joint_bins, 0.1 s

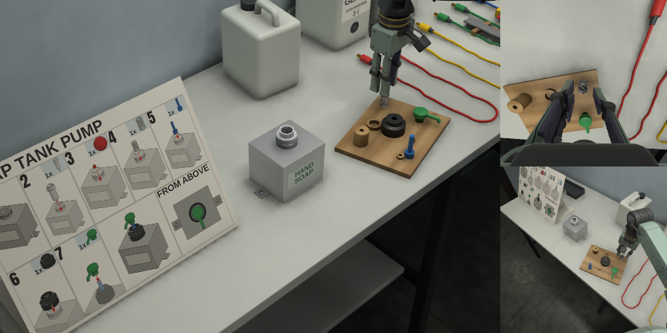R joints 43 101 -81 99 -78 97 -128, 728 69 75, 0 0 -100, 9 -100 0, 33. Torso joints 576. Camera -77 1159 1001, 57 -49 -66, -66 -75 -2

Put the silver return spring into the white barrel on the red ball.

128 127 127 129 127 127 128 70 128
